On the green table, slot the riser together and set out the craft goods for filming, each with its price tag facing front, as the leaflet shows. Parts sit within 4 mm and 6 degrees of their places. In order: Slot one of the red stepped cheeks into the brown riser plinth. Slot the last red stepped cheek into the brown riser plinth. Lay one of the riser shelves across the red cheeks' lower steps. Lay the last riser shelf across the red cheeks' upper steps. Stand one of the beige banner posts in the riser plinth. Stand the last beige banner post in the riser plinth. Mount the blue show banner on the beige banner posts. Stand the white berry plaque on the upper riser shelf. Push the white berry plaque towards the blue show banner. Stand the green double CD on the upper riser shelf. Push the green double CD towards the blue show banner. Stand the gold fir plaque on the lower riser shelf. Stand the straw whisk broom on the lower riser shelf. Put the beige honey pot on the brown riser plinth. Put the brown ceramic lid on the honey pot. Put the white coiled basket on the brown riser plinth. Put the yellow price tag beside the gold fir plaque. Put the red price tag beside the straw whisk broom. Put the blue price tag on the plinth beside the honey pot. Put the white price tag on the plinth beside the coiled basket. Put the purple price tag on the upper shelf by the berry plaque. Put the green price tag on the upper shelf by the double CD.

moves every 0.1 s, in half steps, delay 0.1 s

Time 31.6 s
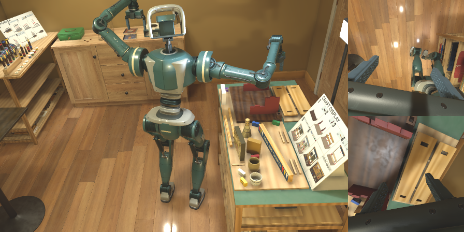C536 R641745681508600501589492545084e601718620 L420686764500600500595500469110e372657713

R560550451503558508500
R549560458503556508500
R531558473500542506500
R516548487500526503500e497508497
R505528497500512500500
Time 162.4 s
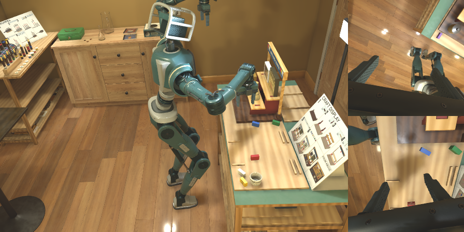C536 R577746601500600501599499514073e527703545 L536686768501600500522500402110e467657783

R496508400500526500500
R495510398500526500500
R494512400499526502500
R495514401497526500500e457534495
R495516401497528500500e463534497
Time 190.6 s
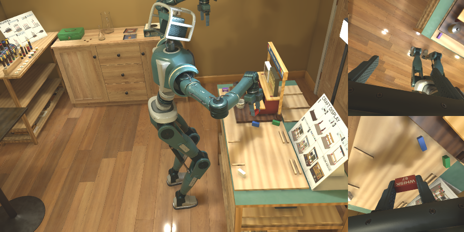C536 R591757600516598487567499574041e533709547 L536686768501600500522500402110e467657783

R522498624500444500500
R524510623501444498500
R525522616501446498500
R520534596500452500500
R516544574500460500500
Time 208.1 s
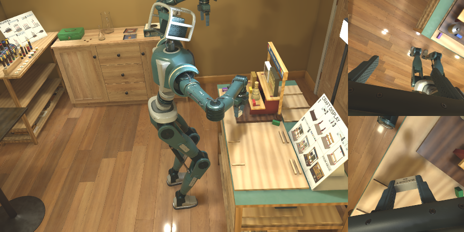C536 R570767611500600500567500574041e528710545 L536686768501600500522500402110e467657783

R519526601501444498500e596492566
R519532598501444498500
R519540592500446500500
R519544574501454498500
R515546553501462498500
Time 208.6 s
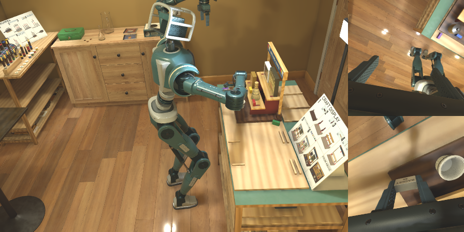C536 R575775638500600500521500598041e554711563 L536686768501600500522500402110e467657783

R509542529501474498500
R505534512500486500500
R502520501500494500500
R500506500
hold
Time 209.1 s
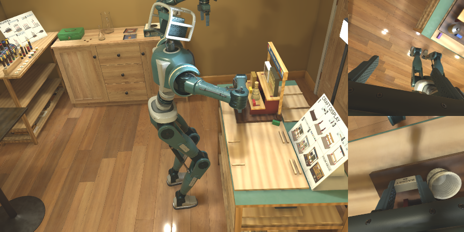C536 R577784644500600500504500600041e560715571 L536686768501600500522500402110e467657783

hold
R500510500
R500518500
R500520500
R501516498500500500510
R501510498500500500507
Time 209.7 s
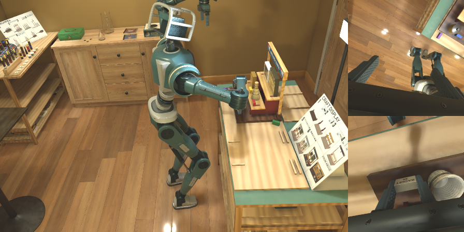C536 R577787644500600500504500600041e560716571 L536686768501600500522500402110e467657783

hold
hold
hold
hold
R499476502
R499450502
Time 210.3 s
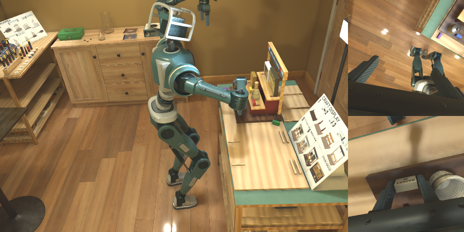C536 R577788644500600500504500600048e560717571 L536686768501600500522500402110e467657783

R497432510
R493422523e510462513 Le498500499
R489424546
R487434568500500500484
R485448585
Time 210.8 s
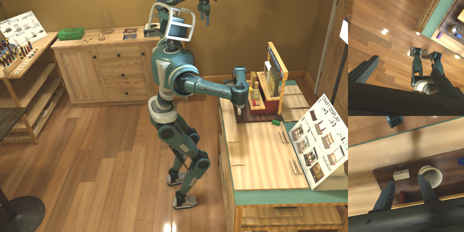C536 R575771649501600501504499600048e562709574 L536686768501600500522500402110e467657783

R484462592
R484474599500498500500
R484486602e530486600
R485496603e523492599
R487506602e516500598
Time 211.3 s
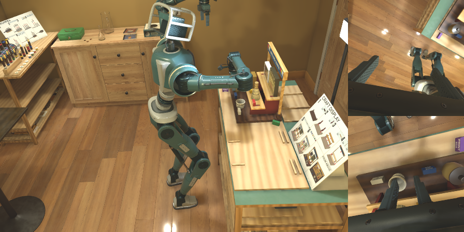C536 R570761674500600500503500600032e572704598 L536686768501600500522500402110e467657783

R487516602e509506600
R488524600
R489532596503498500500
R490542592
R491552582
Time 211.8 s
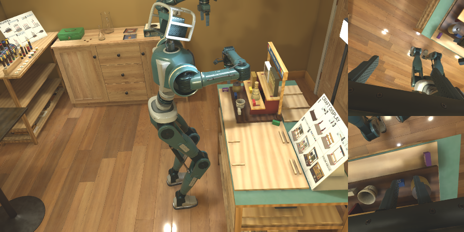C536 R566766701500600501503499600032e573706625 L536686768501600500522500402110e467657783

R494558569
R495556546
R499548523
R502528507
R502510501500500500500
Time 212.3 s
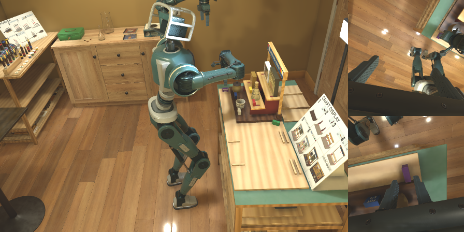C536 R564780717500600501503499600032e570714641 L536686768501600500522500402110e467657783

R500500500
hold
R500502500
R500520500
R500540500
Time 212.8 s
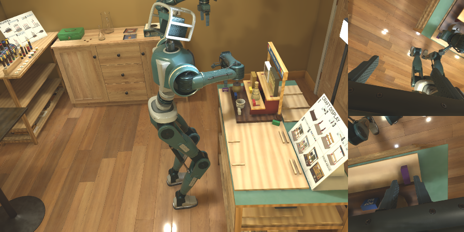C536 R565781717500600501503499600032e570715641 L536686768501600500522500402110e467657783

R500544500
R501536498
R501528498
R498522499
R500512500
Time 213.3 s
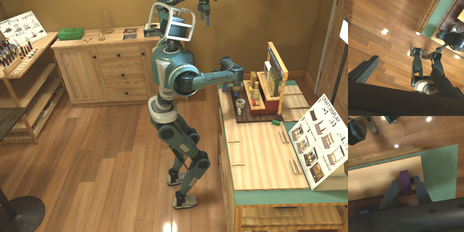C536 R565791717500600501503499600032e569720642 L536686768501600500522500402110e467657783

hold
R500500500
R500500500500500500480
R500500500
hold
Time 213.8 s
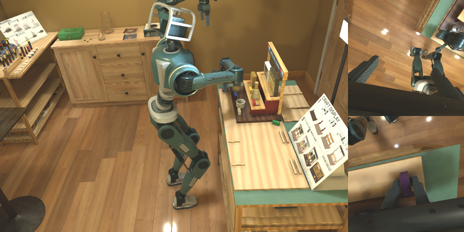C536 R565792717500600501503499600022e569721642 L536686768501600500522500402110e467657783

hold
R500500500500500500495
hold
R500500500500500500495
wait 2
R502476504
R501448508
R497424519
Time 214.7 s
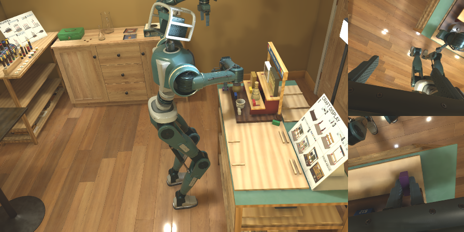C536 R565789718500600501503499600015e569720642 L536686768501600500522500402110e467657783

R495414525
R485422514
R475442495
R470470477500502500500
R469496466
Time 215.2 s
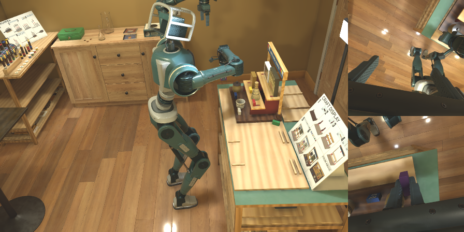C536 R561770719500600501503499600015e569710644 L536686768501600500522500402110e467657783

R473526467
R484550476
R498564490
R506566502
R506558505
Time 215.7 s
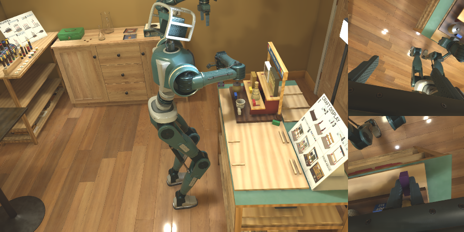C536 R557781714500600501504499600015e570714639 L536686768501600500522500402110e467657783

R502542504
R502522501
R502506501
hold
hold
R500510500499502502500
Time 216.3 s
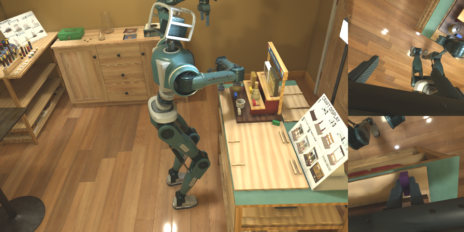C536 R557788714500600501503499600015e570719640 L536686768501600500522500402110e467657783

R498520499
R498522499
R500516500500500500511
hold
hold
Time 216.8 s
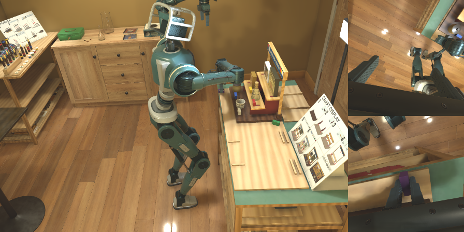C536 R557792714499600500504500600021e569721641 L536686768501600500522500402110e467657783

R500500500
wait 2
R500480500
R500460500500502500500
R501450498504512501500
R501448496508524499500
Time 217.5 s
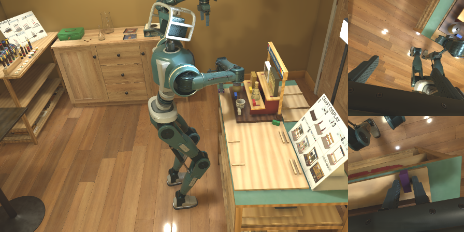C536 R557788714499600501505499600026e570719640 L536686768501600500522500402110e467657783

R501444490513540500500
R500444484517552504532
R500454482519558506500
R498464480520562507500
R498474480521562510500
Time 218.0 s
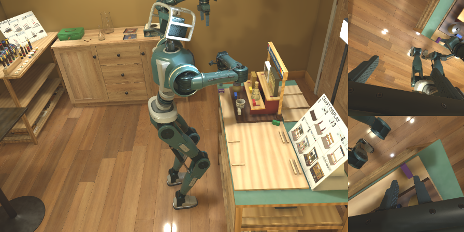C536 R557774711499599514542488590037e573713629 L536686768501600500522500402110e467657783

R498482480521560513500
R499492483521560515500
R499500486521560518500
R499508489520558520500
R499516492520558523500
